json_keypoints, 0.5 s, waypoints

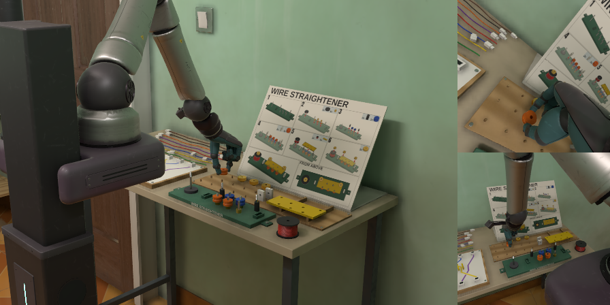R 552 153 49, 0 0 -100, 100 -1 0, 11, tips 15 28 125, 15 65 126, 7 43 67, -10 41 60, -21 40 54. Base. Camera -634 -1068 632, 67 68 -30, 71 -70 0
{"arm": {"points": [551.9, 153.6, 169.2, 536.3, 153.6, 49.2, 567.7, 153.2, 49.3], "thumb": [15.2, 27.5, 124.5], "index": [15.2, 64.5, 125.9], "middle": [6.9, 43.4, 67.3], "ring": [-9.9, 40.7, 60.2], "little": [-21.5, 40.2, 54.2]}, "base": [0.0, 0.0, 0.000]}

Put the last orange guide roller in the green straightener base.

{"arm": {"points": [476.8, 42.5, 191.5, 466.8, 43.5, 71.5, 486.7, 41.4, 71.5], "thumb": [15.9, 33.2, 123.4], "index": [16.0, 58.6, 124.6], "middle": [5.9, 44.4, 67.7], "ring": [-10.0, 41.2, 59.6], "little": [-21.0, 40.5, 54.3]}}
